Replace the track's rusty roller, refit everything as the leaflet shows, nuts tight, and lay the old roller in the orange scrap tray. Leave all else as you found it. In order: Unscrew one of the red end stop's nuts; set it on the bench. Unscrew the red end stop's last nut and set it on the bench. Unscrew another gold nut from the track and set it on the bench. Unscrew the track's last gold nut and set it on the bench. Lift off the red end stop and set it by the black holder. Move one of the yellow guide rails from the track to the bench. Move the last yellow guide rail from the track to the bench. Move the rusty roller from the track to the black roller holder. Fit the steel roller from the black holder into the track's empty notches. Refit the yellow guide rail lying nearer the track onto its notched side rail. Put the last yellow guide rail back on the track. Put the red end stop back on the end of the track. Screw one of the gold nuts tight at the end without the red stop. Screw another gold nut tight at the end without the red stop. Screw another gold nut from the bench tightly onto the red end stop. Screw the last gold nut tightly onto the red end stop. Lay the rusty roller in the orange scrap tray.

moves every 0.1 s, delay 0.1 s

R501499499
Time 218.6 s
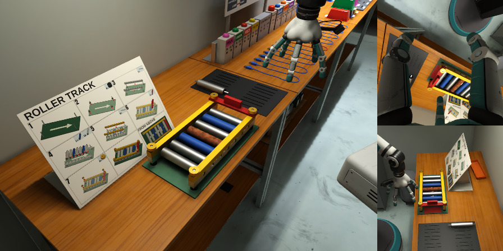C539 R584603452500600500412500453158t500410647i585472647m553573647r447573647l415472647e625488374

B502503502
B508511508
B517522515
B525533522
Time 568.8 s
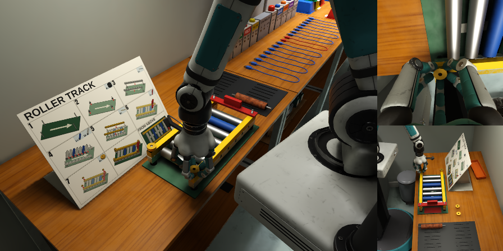C539 R503647383500600500599500487030t500476645i523492646m514519646r488518646l477492646e545492365

R501500500500469500500t500499501i501500501m501502501r497503501l499500501
R501500500500452500500i501500501l499500501
R501499500500446500500
R501499500500446500500t500499500l499500500
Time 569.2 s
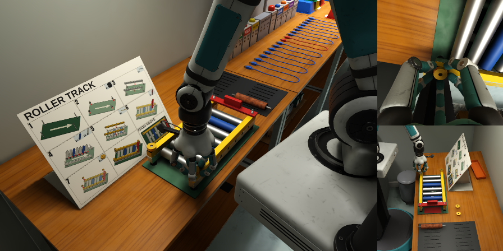C539 R503647383500600500593500537034t500475646i524492647m515520647r485520647l476492647e544492365

R502499500499446500500
R502499500499446500500
R501499501500446500500
R501499500500446500500t500500501
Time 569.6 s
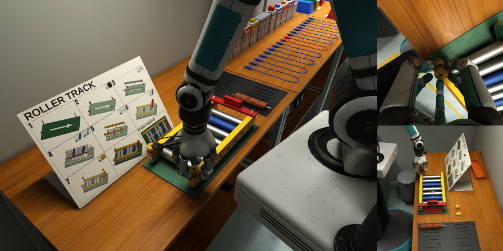C539 R503647383500600500539500592036t500474646i524492647m515520647r485521647l476492646e545492366

R501499500500446500500
R501499500500446500500
R501499500500446500500
R501499500500446500500
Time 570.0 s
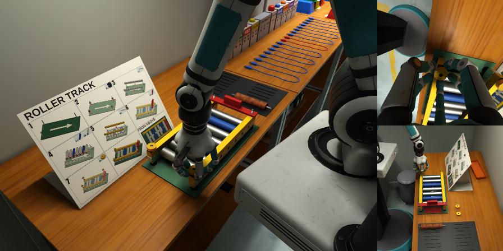C539 R503647383500600500461500592036t500474647i524492647m515520647r485521647l476492646e545492365

R501499500499446500500
R501499500499446500500
R502499500500446500500
R502499500500446500500
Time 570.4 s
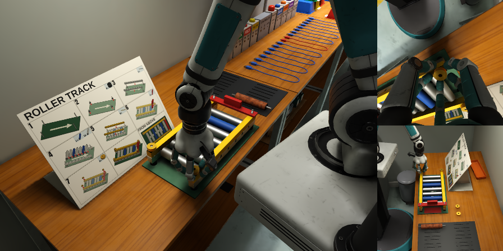C539 R503646383500600500403500526036t500474647i524492647m515520647r485521647l476492646e545492365

R501499500500446500500
R501500500500446501500
R501500500500446500500
R501499500500446500500
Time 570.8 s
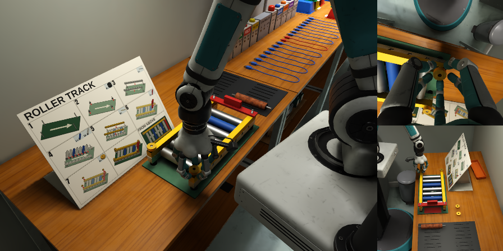C539 R503647383500600500414500449036t500474647i524492647m515520647r485521647l476492646e545492366

R501499500500446500500
R502499500500446500500
R502499500500446500500
R501499500500446500500
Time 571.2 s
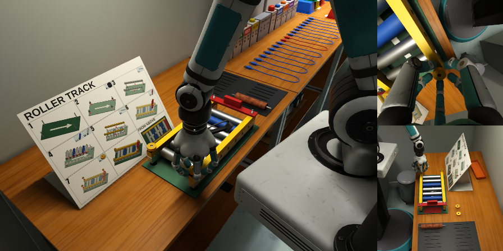C539 R503646383500600500467500405036t500474647i524492647m515520647r485521647l476492646e545492365

R501499500500446500500
R501499500500446501500t500503500i498500500m498498500r502498500l501500500
R501499500500446501500t500506500i495501500m496495500r504495500l504501500
R501499500500448500500
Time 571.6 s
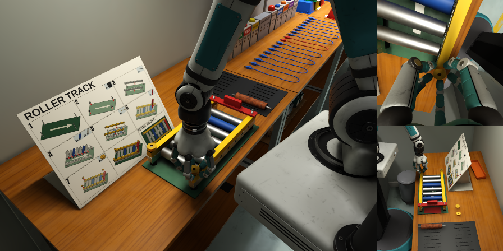C539 R503646383500600500545500411034t500475647i524492647m514520647r485520647l476492646e545492365

R501499500500464500500t500506499i495502500m496495499r504495499l504501500
R502499500500485500500t500500499i498501500m496495499r504495499l505502500
Ri500500499m499499499r501499499
Rt500504498i496501498m498497498r503497498l502501499
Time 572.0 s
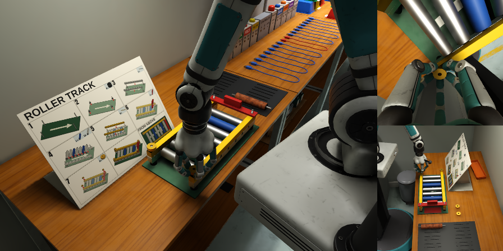C539 R503646383500600500578500437025t500477647i521494647m511516647r488516648l480493647e545492365

R501500500500502500500t500510496i490503495m495493495r506493495l507502495
R501500500500518500500t500511496i487504494m493490494r508491494l510503494
R501499500500539500500r507491494
R502499500500551500500r507490494l510502495
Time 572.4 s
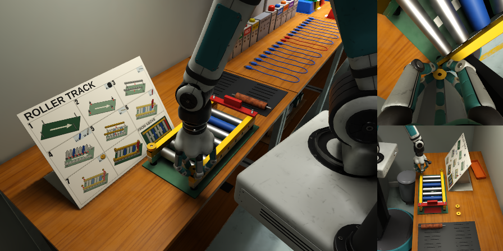C539 R503646383500600500565500424023t500479647i520494646m511515646r489515647l480494646e545492365

R502499500500554500500t500510495i487504494m492489493r508489493l512502494
R502499500500554500500t500512494i485504493m491487492r510487492l514502493
R502499500500554500500
R502499500500554500500r510487491l515502492
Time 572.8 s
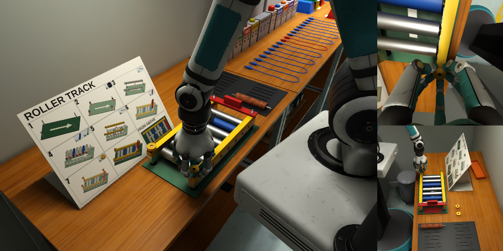C539 R503646383500600500492500400023t500480647i519494646m511515646r489515647l480495646e545492365

R502499500500554500500m491488492
R503499500500554500500
R503499500500555500500
R503499500500555500500
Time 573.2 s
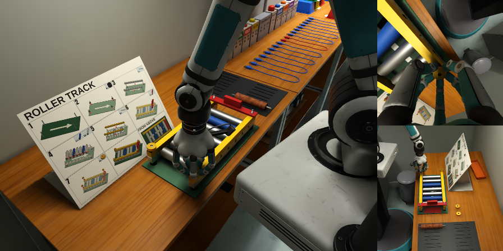C539 R503647383500600500423500437023t500480647i519495647m510515646r489515647l480495646e545492366

R503499500500554500500
R503499500500554500500
R503499499500554500500
R504499499500554500500
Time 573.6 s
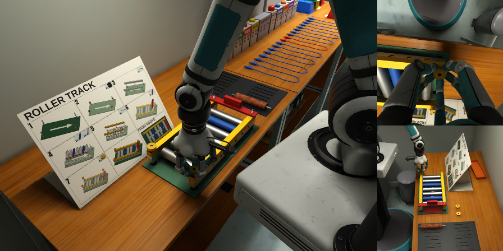C539 R503647383500600500401500512023t500480647i519495647m511515646r489515647l481495646e544492366

R504499499500554500500i485503492m490487491l515501492
R503499499500554500500
R503499499500554500500
R503499499499554500500
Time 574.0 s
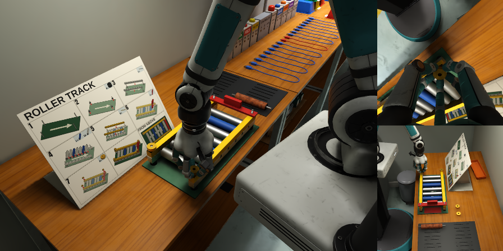C539 R503647383500600500439499579023t500480647i519495647m510515646r489515647l481495646e545492366

R503499498499554500500
R503499498500554500500
R503499498500554500500
R503499498500554500500
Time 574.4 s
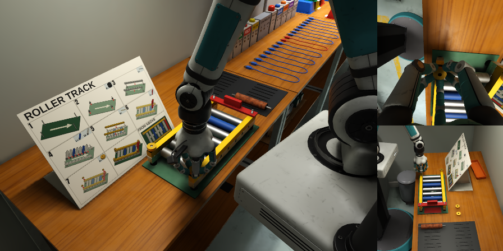C539 R503647383499600500524500597023t500480647i519495647m511515647r489515647l481495646e545492366

R502499498500554499500i485502492m490487491r510487491l515500493
R502499498500554500500
R502499498500554500500
R502499499499554500500t500506497i491501496m494493496r506492496l508500497
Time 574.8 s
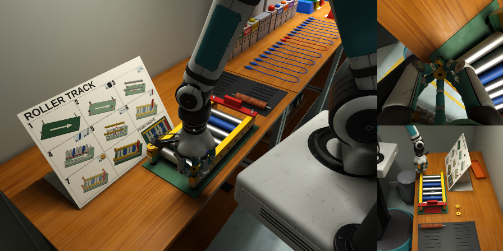C539 R503647383500600501581500558023t500480647i520495647m511515647r489515646l481494646e545492366

R501499499499554500500t500501500i499501500m499499500r500499500l501500500
R501499499500548500500t500499500i500501500m500501500r499501500l499500500
R501499499500528500500i501500500
Rm500501499r499501499l499499499
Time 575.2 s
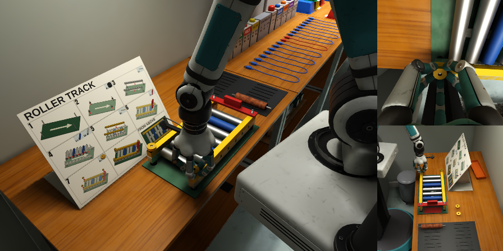C539 R503647383500600500600500490026t500478647i521494647m512516647r489517647l480495647e545492366

Rt500499499i500500499
Rt500496499i504499499m502504499r497503500l496498499
Rt500495499i504498499m503505499r497504500l495498500
R502499500500495500500t500497500l496498501
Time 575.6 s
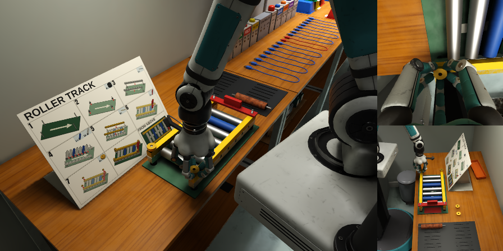C539 R503647383500600500599500488030t500476646i523494647m514518646r487518646l478493645e545492366

R502499500500476500500i501499500m501502500r498502500l498499501
R501500500500456500500
R501500500500447500500
R501499500500446500500
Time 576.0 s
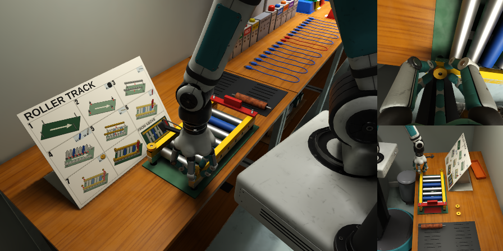C539 R503647383500600500591500540036t500474646i525492646m515521646r485521646l475492646e544492366

R501499500500446501500
R501499500500446501500
R501499500500446500500
R501499500500446500500
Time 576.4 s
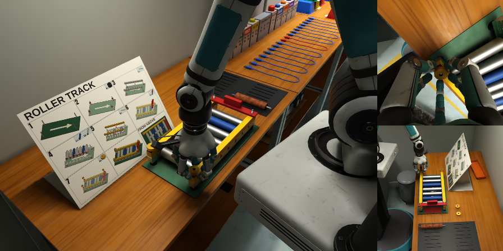C539 R503647383500600500544500590036t500474646i525492646m515521646r485521646l475492646e545492365

R501499500500446500500
R502499500500446500500
R502499500500446500500
R501500500500446500500
